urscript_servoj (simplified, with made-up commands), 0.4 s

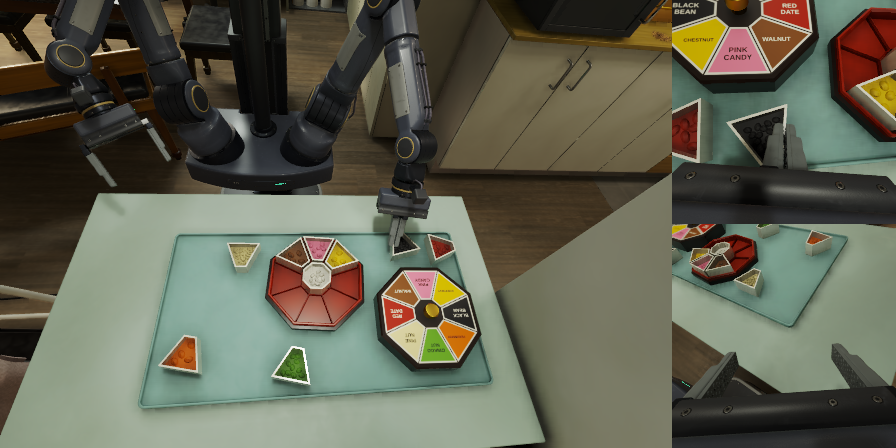R joints 9 -25 -8 130 25 46 111, 340 -231 912, 58 45 -68, 56 -82 -7, 110. L joints -14 8 -35 112 9 27 -41, 479 339 825, 54 -9 -84, -16 -99 0, 2. Torso joints 319. Base. Camera 841 103 1479, -53 13 -84, 7 99 10
right: servoj([0.1612, -0.4347, -0.1327, 2.2634, 0.4327, 0.8048, 1.9360])
right: rq_move(0)
left: servoj([-0.2438, 0.1406, -0.6169, 1.9484, 0.1554, 0.4674, -0.7217])
left: rq_move(251)
set_torso([0.319])
set_base([0.000, 0.000, 0.0000])

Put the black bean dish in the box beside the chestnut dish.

left: servoj([-0.3893, 0.0713, -0.6459, 1.8753, -0.1054, 0.5865, -0.3687])
left: rq_move(255)
set_base([0.000, 0.000, -0.0004])
